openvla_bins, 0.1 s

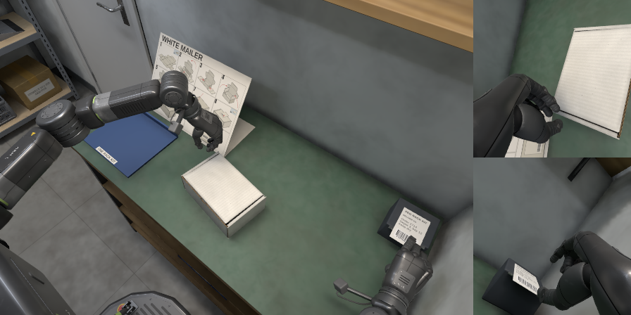R 421 231 738, 54 -16 83, 33 -86 -38, 28, tips 15 17 124, 15 77 125, 6 44 74, -10 41 66, -21 39 60. L -97 -34 895, -22 56 80, -97 -15 -17, 11, tips 15 -34 124, 21 -59 125, 4 -60 126, -12 -60 122, -28 -62 109. Base. Camera 862, 0 -59 -81

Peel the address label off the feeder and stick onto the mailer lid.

133 133 139 133 132 125 68 128 131 128 128 126 128 128 128 128 128 128 128 128 128 128 128 128 128 128 128 128 27 128 128 128 128 128 128 128 128 128 128 128 128 128 128 128 128 128 128
